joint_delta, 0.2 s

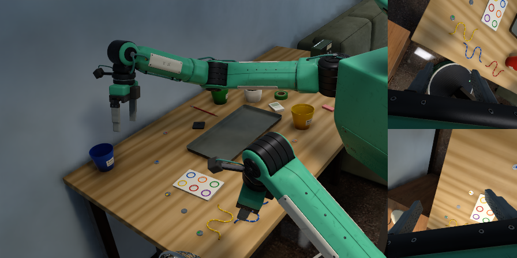R joints 83 45 -49 70 -103 105 55, 726 -399 1127, 21 19 -96, -54 -80 -28, 110. L joints 73 27 -51 105 -90 99 32, 548 38 1084, 0 -44 -90, -67 -67 33, 65. Torso joints 607. Base. Camera 833 599 1680, -26 -81 -53, -92 37 -11

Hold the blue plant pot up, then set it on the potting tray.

R529450436376426508471500 L531454434450483502593494 B500500500
